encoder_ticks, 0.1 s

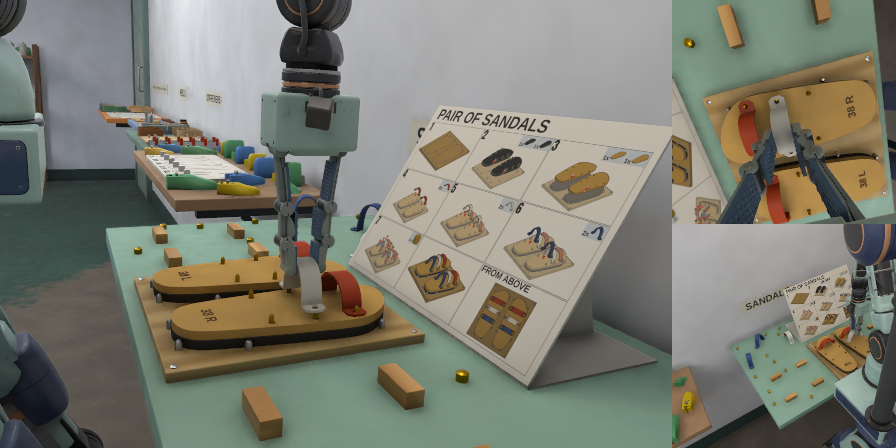R joints 18 29 -13 125 14 28 49, 370 -193 90, 0 0 -100, -100 1 0, 23. Torso joints 398. Base. Camera 122 -788 283, 42 88 -23, 91 -42 5
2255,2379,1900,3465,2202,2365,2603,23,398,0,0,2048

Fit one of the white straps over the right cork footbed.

2258,2388,1903,3465,2206,2356,2600,18,398,0,0,2048
